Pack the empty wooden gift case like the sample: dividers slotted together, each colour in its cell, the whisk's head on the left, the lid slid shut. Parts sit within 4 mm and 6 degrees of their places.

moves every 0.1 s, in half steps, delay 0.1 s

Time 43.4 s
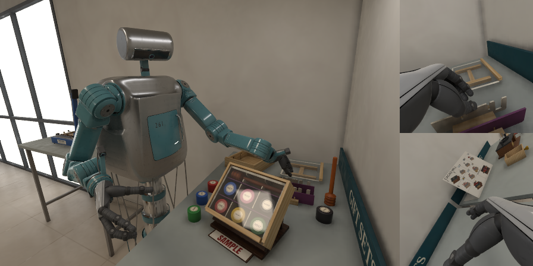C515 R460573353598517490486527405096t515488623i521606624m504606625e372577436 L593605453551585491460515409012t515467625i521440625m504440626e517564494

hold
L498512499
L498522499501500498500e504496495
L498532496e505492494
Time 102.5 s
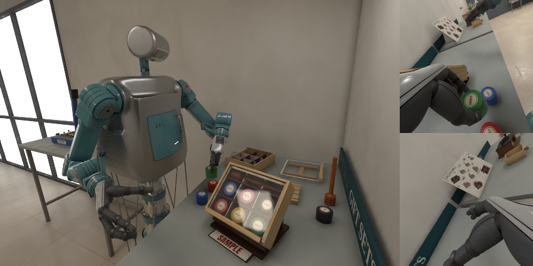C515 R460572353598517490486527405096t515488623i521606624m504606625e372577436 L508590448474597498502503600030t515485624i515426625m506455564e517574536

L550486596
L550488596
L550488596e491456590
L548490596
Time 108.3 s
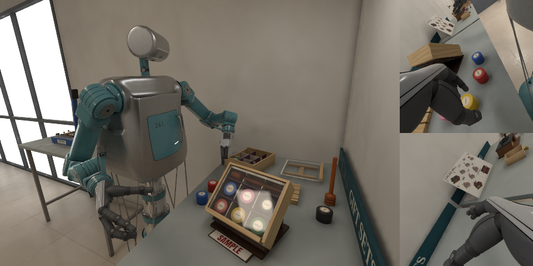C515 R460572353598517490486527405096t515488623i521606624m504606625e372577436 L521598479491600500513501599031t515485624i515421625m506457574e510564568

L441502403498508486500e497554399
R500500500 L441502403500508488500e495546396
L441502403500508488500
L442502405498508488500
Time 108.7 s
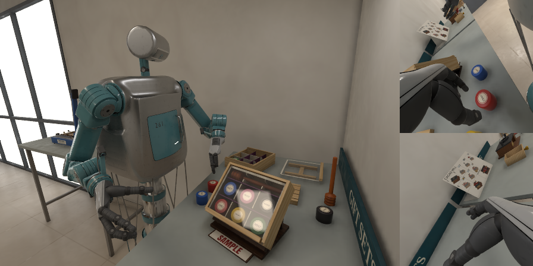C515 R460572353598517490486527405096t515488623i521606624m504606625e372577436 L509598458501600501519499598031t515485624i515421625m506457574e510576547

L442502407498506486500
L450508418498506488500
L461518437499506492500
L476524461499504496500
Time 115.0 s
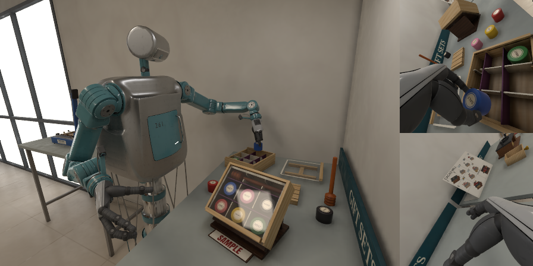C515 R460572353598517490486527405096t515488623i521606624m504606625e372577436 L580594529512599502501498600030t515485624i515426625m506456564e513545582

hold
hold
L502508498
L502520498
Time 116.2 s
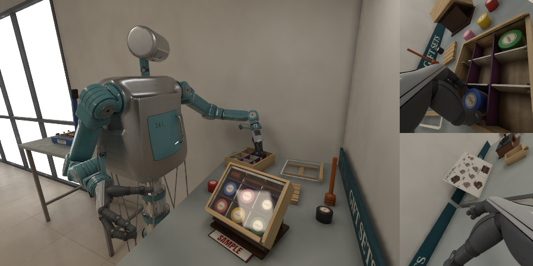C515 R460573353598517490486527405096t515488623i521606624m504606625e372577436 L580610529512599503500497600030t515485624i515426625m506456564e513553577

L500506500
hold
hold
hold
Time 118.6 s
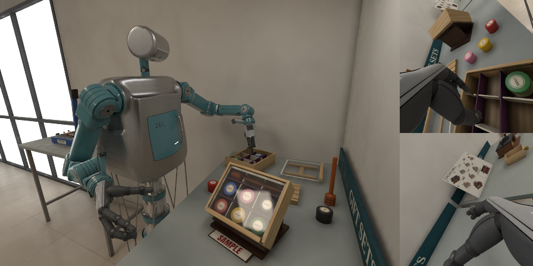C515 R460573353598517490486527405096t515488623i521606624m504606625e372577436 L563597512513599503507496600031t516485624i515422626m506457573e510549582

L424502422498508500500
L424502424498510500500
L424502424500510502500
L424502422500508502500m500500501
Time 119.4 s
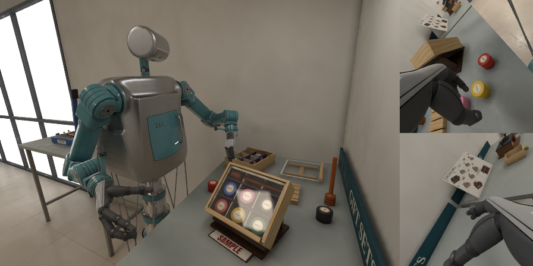C515 R460573353598517490486527405096t515488623i521606624m504606625e372577436 L531598479512599502520495598031t516485624i515422626m506457574e512564567

L424502424498508500500
L427504426498508500500
L436510437500508502500
L453518452
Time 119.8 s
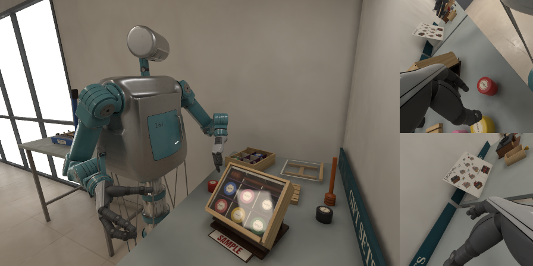C515 R460572353598517490486527405096t515488623i521606624m504606625e372577436 L515599463512599501525496597031t516485624i515422626m506457574e511574551

L472522472500502500500
L488522488
L498516498
hold
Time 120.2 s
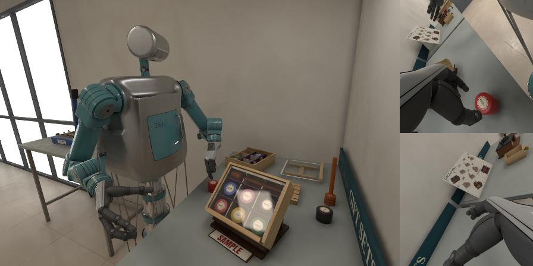C515 R460573353598517490486527405096t515488623i521606624m504606625e372577436 L508603456511599502528495596031t516485624i515422626m506457574e508578544

L500502500
hold
hold
L500506500500502500500t500502500i500497500
L500516502t500508500i500492500
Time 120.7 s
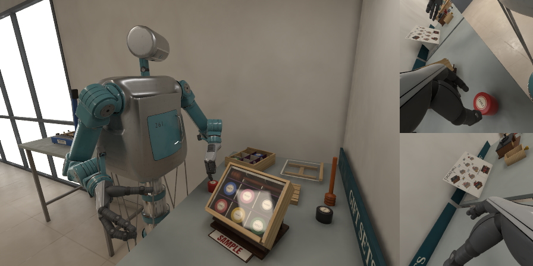C515 R460573353598517490486527405096t515488623i521606624m504606625e372577436 L508604455511599501528496596031t516485624i515422626m506457574e508578544

L498528502t500509500i500490500
L498534500
L500532500
L500528500
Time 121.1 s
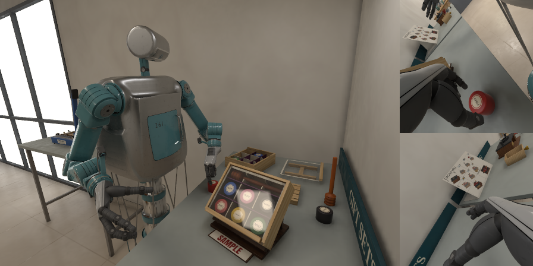C515 R460573353598517490486527405096t515488623i521606624m504606625e372577436 L508609456511599501528495596043t515493624i515413626m506457574e506579546

L500520500t500501500
L500512500
L500506500
hold
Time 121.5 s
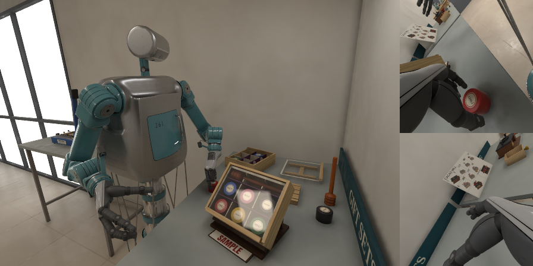C515 R460573353598517490486527405096t515488623i521606624m504606625e372577436 L508613456511599501528495596046t515495624i515412626m506457574e505579547

hold
hold
Lt500495500i500503500
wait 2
Lt500496500i500503500
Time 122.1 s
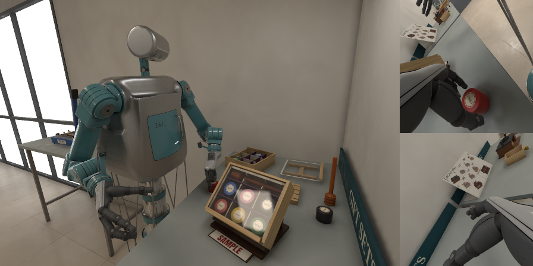C515 R460573353598517490486527405096t515488623i521606624m504606625e372577436 L508614456511599501528496596042t515492624i515414626m506457574e505579547

Lt500496500i500503500
Li500503500
Lt500497500i500504500
Lt500497500
Lt500497500i500504500
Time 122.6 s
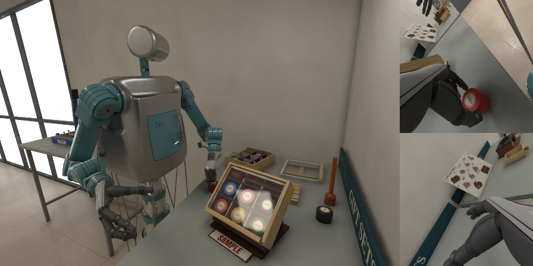C515 R460573353598517490486527405096t515488623i521606624m504606625e372577436 L508614456511599501528496596035t515487624i515418626m506457574e505579547

Lt500497500i500505500
Lt500496500i500505500
Lt500496500i500506500
Lt500499500i500503500
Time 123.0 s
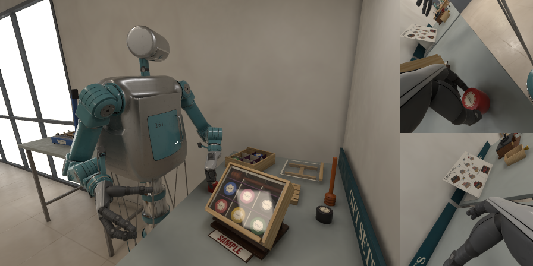C515 R460573353598517490486527405096t515488623i521606624m504606625e372577436 L508614456511599501528496596029t515484625i515423626m506457574e505579547

Lt500495499i500506499m500500498
L500494500t500494499i500507499m500500497
L500484500t500492499i500508499m500500497
L505468505i501507499m500500497
L512454516500498500500m500500497
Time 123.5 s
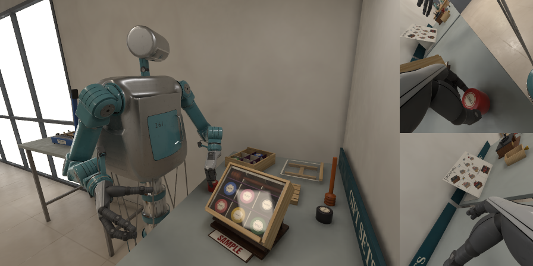C515 R460573353598517490486527405096t515488623i521606624m504606625e372577436 L508612456511599501528496596028t515484624i515424626m506457572e505579546

L525448535500496500500m500500497
L543454558500494500500i501507499m500500497
L555462575500494500500e517458572
L561468584500494502500m500500497e510450583
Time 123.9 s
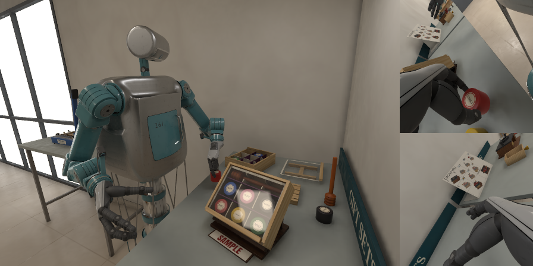C515 R460573353598517490486527405096t515488623i521606624m504606625e372577436 L513603463512599501526496596028t515484624i515424626m506457568e509574553

L563470588500492502500
L566474591502492500500
L566478591502492500500m500499498
L566482591500492500500
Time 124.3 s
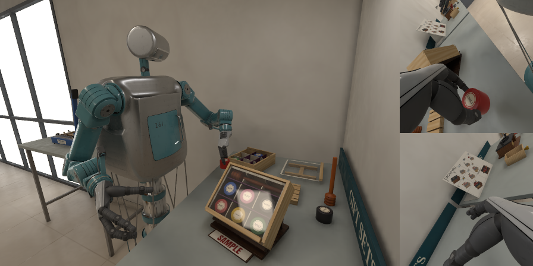C515 R460573353598517490486527405096t515488623i521606624m504606625e372577436 L526596481511599502521496598028t515484624i515424626m506457566e511561571

L566486591500492500500e486416571
L566486591502492500500e484420559
L566486591502492500500e481432547
L566486591500492500500e475458534
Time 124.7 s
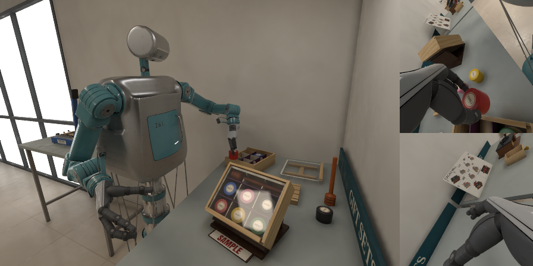C515 R460573353598517490486527405096t515488623i521606624m504606625e372577436 L540593501511599503515496599029t515484624i515424626m506456564e509544586

L566488591500492500500
L568492593502490498500
L568496593502490498500
L566502591502492500500
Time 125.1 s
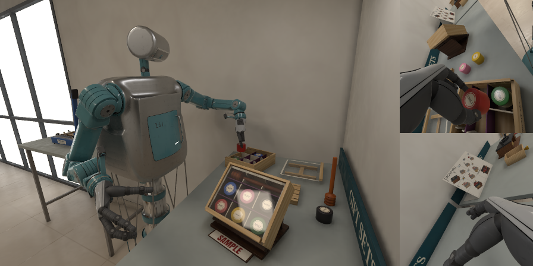C515 R460573353598517490486527405096t515488623i521606624m504606625e372577436 L554590521511599503509496600029t515484624i515424626m506456564e503539591

L561508584502492500500
L551514571502494500500
L535518549502496500500
L518518524
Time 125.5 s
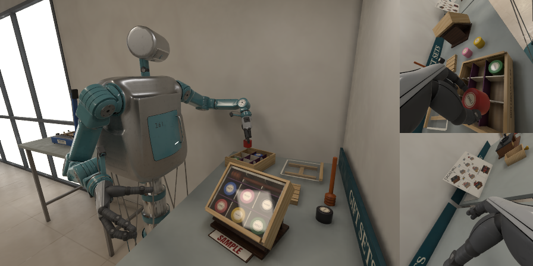C515 R460572353598517490486527405096t515488623i521606624m504606625e372577436 L567592538511599503504496600029t515484624i515424626m506456564e502540591

L507514509
L502508502
hold
hold
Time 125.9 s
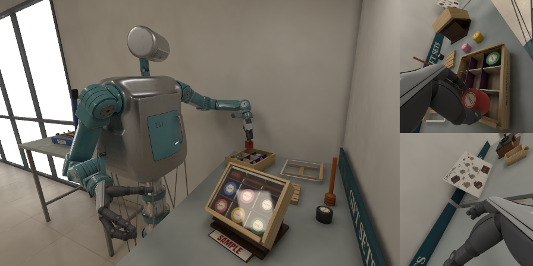C515 R460573353598517490486527405096t515488623i521606624m504606625e372577436 L569595542511599504503496600029t515484624i515424626m506456564e503540590

hold
L498508500
L498520498e500500500
L498536498
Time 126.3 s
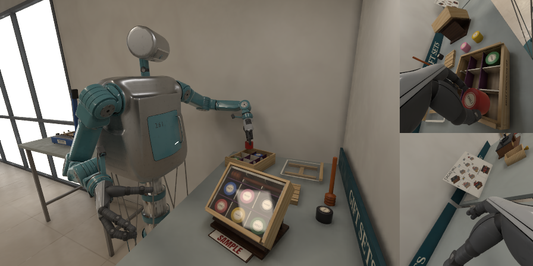C515 R460573353598517490486527405096t515488623i521606624m504606625e372577436 L569596542511599504503495600029t515484624i515424626m506456564e503541590

L500546500
L500550500
L500546500
L500540500
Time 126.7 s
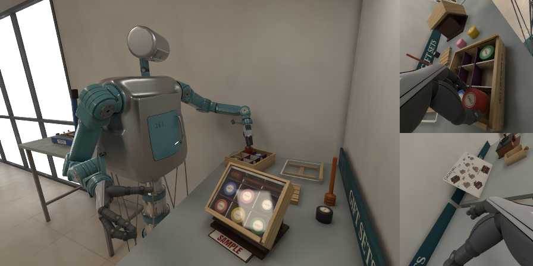C515 R460573353598517490486527405096t515488623i521606624m504606625e372577436 L569606542511599504503495600029t515484624i515424626m506456564e504543589

L500530500
L500518500
L500510500
L500506500
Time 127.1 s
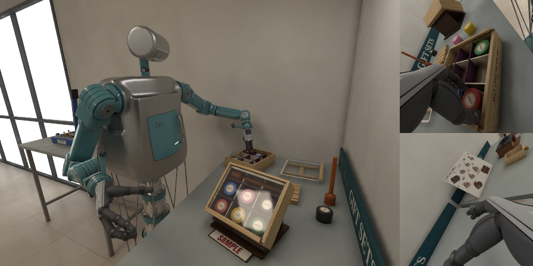C515 R460573353598517490486527405096t515488623i521606624m504606625e372577436 L569611542511599504503496600029t515484624i515424626m506456564e503547587

hold
Lt501492499i500507499
L500498500
hold
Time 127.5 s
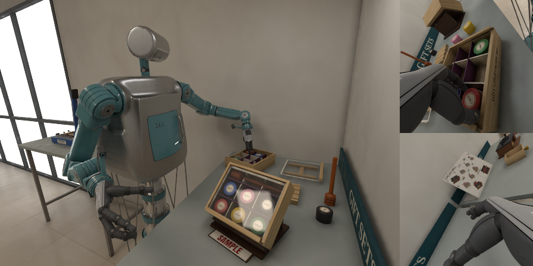C515 R460573353598517490486527405096t515488623i521606624m504606625e372577436 L569612542511599504503495600029t515484624i515424626m506456564e503547587

Lt500496500i500504500
Lt499500500i501500500
Lt500501500i501499500
Lt500502500i501499500
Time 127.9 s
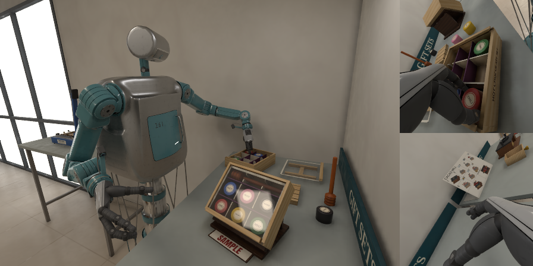C515 R460573353598517490486527405096t515488623i521606624m504606625e372577436 L569612542511599504503495600030t515484624i515423626m506456564e503547587

Li500499500
hold
L500498500
L500496500
L500486500t500501500
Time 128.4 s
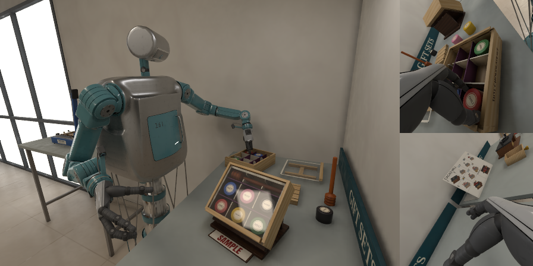C515 R460573353598517490486527405096t515488623i521606624m504606625e372577436 L569611541511599504503495600032t515486624i515422626m506456564e503547587

L500472500
L500456498t500499500i500499500m500501504
L497444494m500501507
L489446481498496502500m500501507
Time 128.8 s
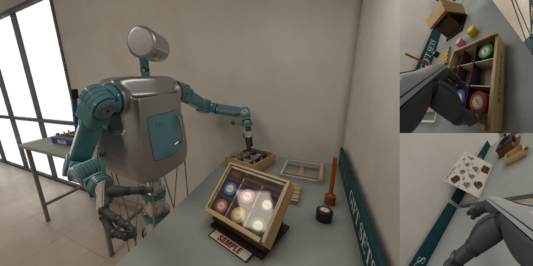C515 R460573353598517490486527405096t515488623i521606624m504606625e372577436 L569604541511599504503495600032t515486624i515422626m506456566e503544589

L478460459499494504500m500500506e495482509
L466478436497492505500e499490504
L458492417497490505500e500496502
L450500408497488505500m500500501
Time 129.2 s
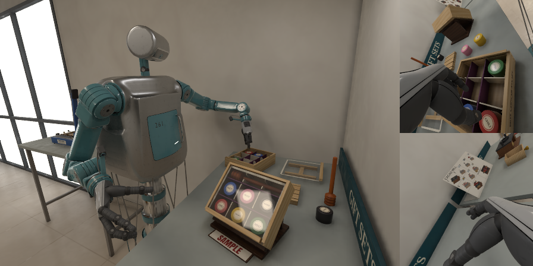C515 R460573353598517490486527405096t515488623i521606624m504606625e372577436 L564597531508600503498497600031t515485625i515422626m506457573e503540591

L450502404497488507500
L450502404495488507500
L450502404495488505500
L450502404495488505500
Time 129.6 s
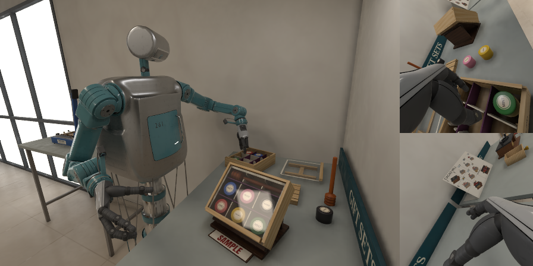C515 R460573353598517490486527405096t515488623i521606624m504606625e372577436 L553598511504600502489498599031t515485625i515421626m506457574e506541589

L449502402495486507500
L449502402495486507500e508576446
L450502404495488507500e503582437
L450502406495488507500
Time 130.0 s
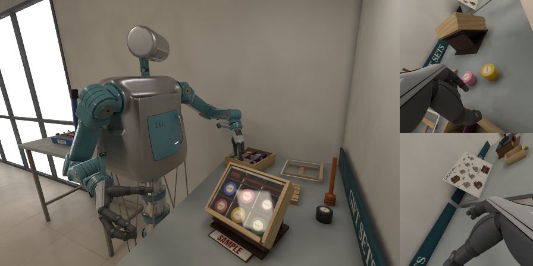C515 R460573353598517490486527405096t515488623i521606624m504606625e372577436 L542598490500600499480501598031t515485625i515421626m506457574e509553581

L452504408497488505500
L458510419497490505500
L467518438497492505500
L478524463
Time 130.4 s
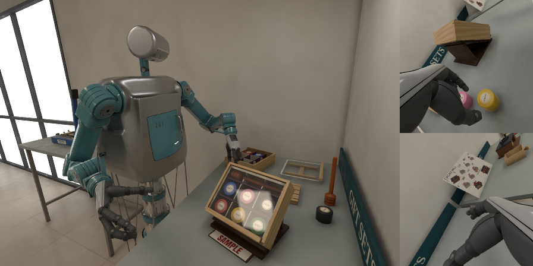C515 R460573353598517490486527405096t515488623i521606624m504606625e372577436 L532600472496600497472502596031t515485625i515421626m506457574e509568565

L492522485
L498516498
hold
hold
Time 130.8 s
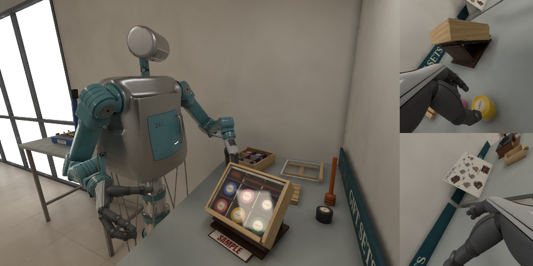C515 R460572353598517490486527405096t515488623i521606624m504606625e372577436 L530604469495600496471502596031t515485625i515421626m506457574e507572561

hold
L502506500t500502500i500498500
L502516498t500508500i500492500
L500526498500498500500t500510500i500491500
L500534498t500508500
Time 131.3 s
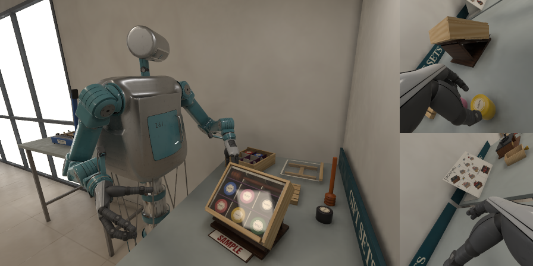C515 R460573353598517490486527405096t515488623i521606624m504606625e372577436 L531605469495600496471502596034t515487625i515419626m506457574e507572561

L500534500
L500530500
L500520500
L500512500
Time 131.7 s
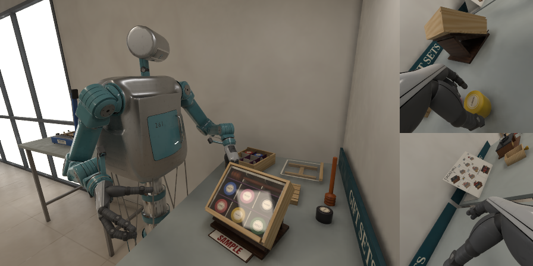C515 R460573353598517490486527405096t515488623i521606624m504606625e372577436 L531612468495600496470502596045t515495625i515412626m506457574e504573561

L500506500
hold
hold
hold
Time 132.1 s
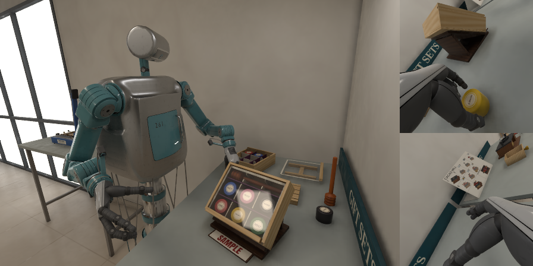C515 R460573353598517490486527405096t515488623i521606624m504606625e372577436 L531614468496600496471502596045t515495625i515412626m506457574e504574561

Lt500495500i500503500
hold
Li500503500
Lt500496500i500503500
Lt500496500i500503500
Li500504500
Lt500497500i500504500
Lt500497500i500504500
Lt500497500i500505500
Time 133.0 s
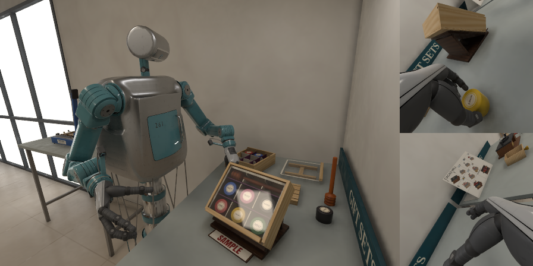C515 R460573353598517490486527405096t515488623i521606624m504606625e372577436 L531614468495600496470502596034t515487625i515420626m506457574e504574561

Lt500496500i500505500
Lt500496500i500506500
Lt500501500i500502500
Lt500497499i500505499
Lt500493499i500507499m500500497
L500496500
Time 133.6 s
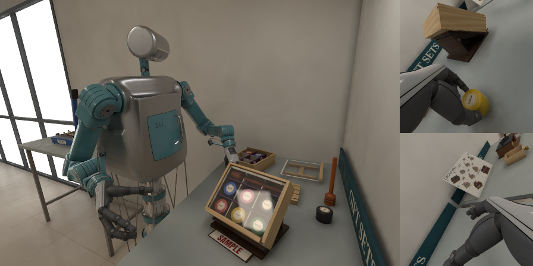C515 R460573353598517490486527405096t515488623i521606624m504606625e372577436 L531614468496600496470502596030t515485624i515425626m506457574e504574561

L500486500t501492499i501507499m500500497
L503470504m500500497
L505456509500496500500m500500497
L509450521500486500500m500500497
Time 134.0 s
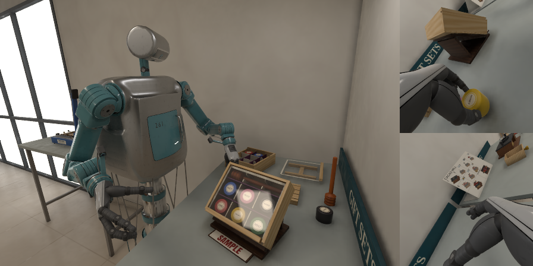C515 R460573353598517490486527405096t515488623i521606624m504606625e372577436 L531609469496600496470502595028t515484624i515425626m506457570e505573561

L515454536500478500500
L519462550500470500500t500493500m500500497
L522468557500466500500e479484539
L525472559500464500500e475484538
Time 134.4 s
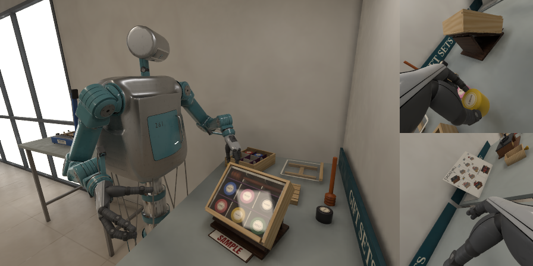C515 R460573353598517490486527405096t515488623i521606624m504606625e372577436 L534600477496600495454503589029t515484624i515425626m506457566e504569567

L525476559502464500500t500492499m500499499
L525478561502464500500
L525482561500462500500
L525484559500462500500
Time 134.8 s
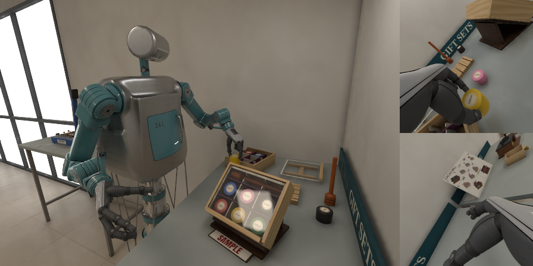C515 R460573353598517490486527405096t515488623i521606624m504606625e372577436 L540595490498600495432502573029t515484625i515425626m506456565e499565575

L525486559502464500500
L527486561502464500500
L527486561500464500500
L525488559500464500500
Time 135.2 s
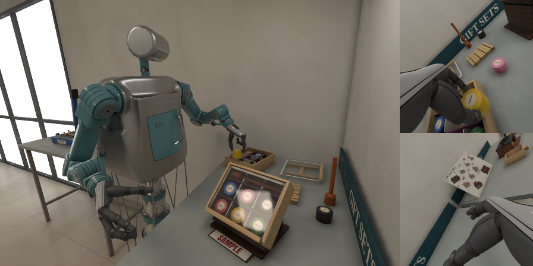C515 R460573353598517490486527405096t515488623i521606624m504606625e372577436 L545592503499600494415502552029t515484624i515425626m506456565e493562581

L523490559502464500500
L525494559502464500500
L525496559502462500500
L525500561500462500500
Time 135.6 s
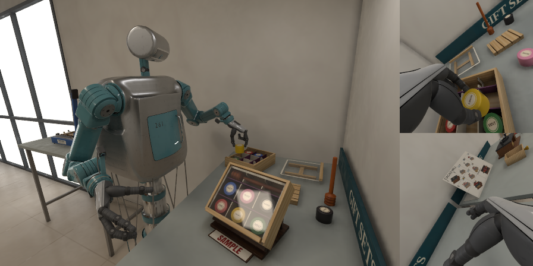C515 R460573353598517490486527405096t515488623i521606624m504606625e372577436 L550590515500600494404502528029t515484624i515425626m506456565e487562583

L525502559500464500500
L522508553502468500500
L518516544502474500500
L512518529500482500500
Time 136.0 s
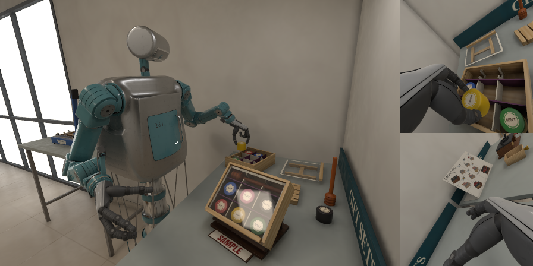C515 R460573353598517490486527405096t515488623i521606624m504606625e372577436 L555592527502600495400502503029t515484624i515425626m506456565e483564583

L506518513
L503512506502496498500
hold
hold
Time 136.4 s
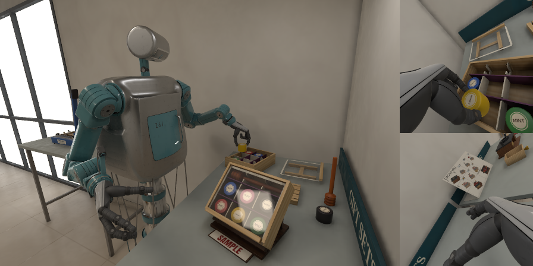C515 R460573353598517490486527405096t515488623i521606624m504606625e372577436 L557595530503600495400502496029t515484624i515425626m506456565e480566582

hold
L498510498
L498520498
L498536500
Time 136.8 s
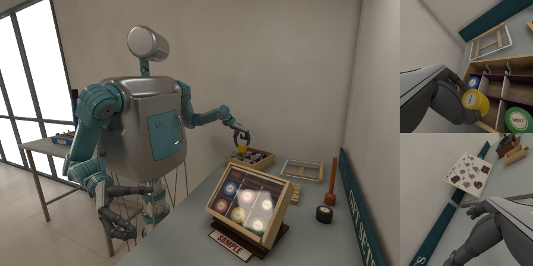C515 R460573353598517490486527405096t515488623i521606624m504606625e372577436 L556596530503600495400502496029t515484624i515425626m506456565e480566582

L500546502
L500550500
L500548500
L500540500
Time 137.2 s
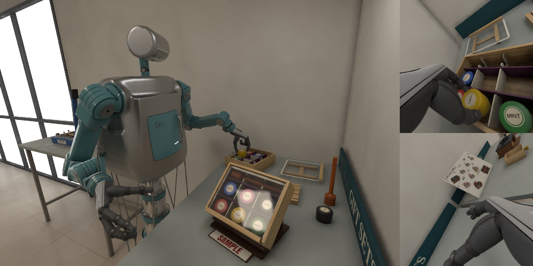C515 R460573353598517490486527405096t515488623i521606624m504606625e372577436 L556606530503600495400502496029t515484624i515425626m506456565e476568580

L500530500
L500518500
L500512500
hold
